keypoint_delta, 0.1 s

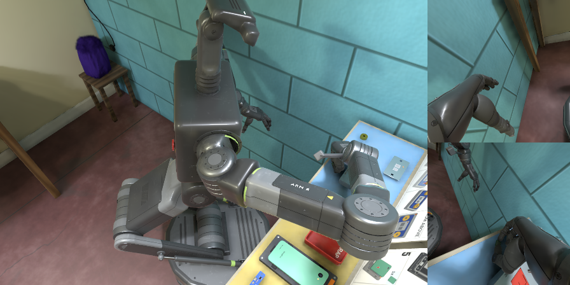R 332 890 647, 1 100 4, 8 -4 100, 3, tips 17 34 106, 18 58 108, 7 44 65, -10 41 58, -21 41 52. L 102 1078 1008, 0 100 0, -100 0 -8, 96, tips 15 12 123, 21 -106 124, 4 -106 125, -13 -107 122, -28 -104 102. Base. Camera 1688, -7 75 66, 100 9 0

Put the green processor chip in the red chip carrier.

R500503501500499504489500494t501502498i501495498m500500500r500500500l500500500 L500500500501500501501499501 B500500500
